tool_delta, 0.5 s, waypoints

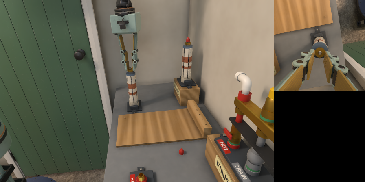R -57 291 844, 0 100 0, -96 0 28, 26. Base. Camera 534, -4 46 89, 100 9 0

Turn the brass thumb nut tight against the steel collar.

R503493500501501573488 B500499500
